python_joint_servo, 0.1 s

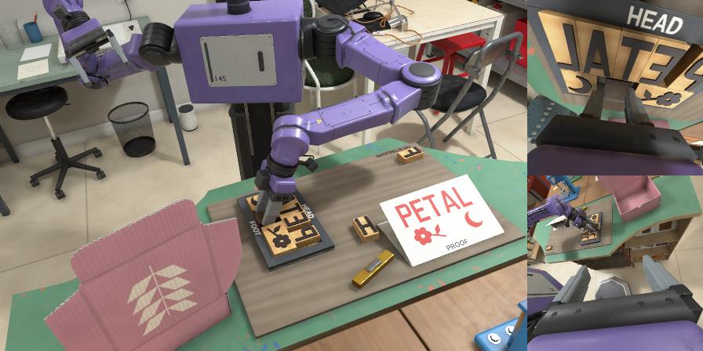R joints 153 120 83 142 -16 -115 -131, 294 -298 319, 50 55 -67, 58 -79 -22, 94. L joints 77 50 95 111 -76 -79 21, 499 106 42, 17 -33 -93, 88 47 0, 37. Torso joints 726. Base. Camera 1216 276 738, -77 -17 -62, -15 98 -10
right.servo_j([2.665, 2.086, 1.454, 2.472, -0.287, -2.011, -2.286])
right.gripper.move(0.094)
left.servo_j([1.349, 0.880, 1.660, 1.940, -1.328, -1.376, 0.362])
left.gripper.move(0.037)
torso.move(0.726)
base.move(0.000, 0.000, 0.000)

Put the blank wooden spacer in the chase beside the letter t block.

left.servo_j([1.344, 0.879, 1.655, 1.937, -1.339, -1.366, 0.358])
left.gripper.move(0.028)
